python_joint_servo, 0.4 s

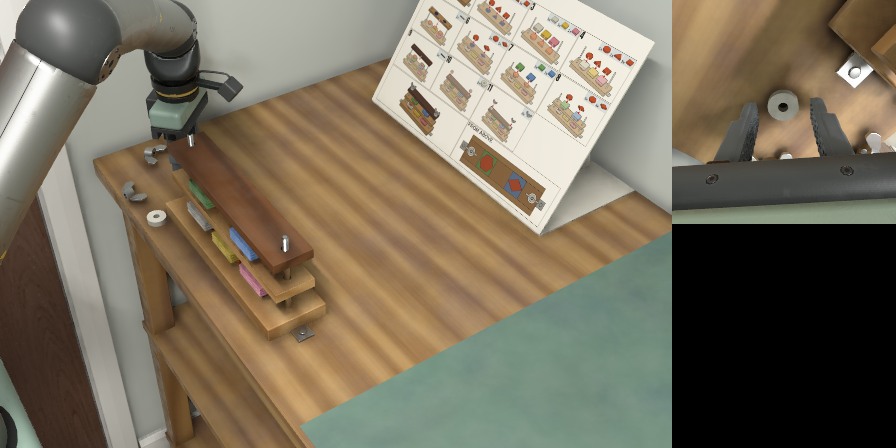R joints -3 38 43 95 -29 58 101, 495 292 846, 0 0 -100, -72 -69 0, 44. Torso joints 398. Camera 90 -766 1662, 41 64 -65, 84 -54 0
arm.servo_j([-0.046, 0.665, 0.743, 1.664, -0.510, 1.018, 1.764])
arm.gripper.move(0.044)
torso.move(0.398)

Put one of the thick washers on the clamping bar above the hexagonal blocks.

arm.servo_j([-0.054, 0.681, 0.731, 1.673, -0.523, 0.992, 1.764])
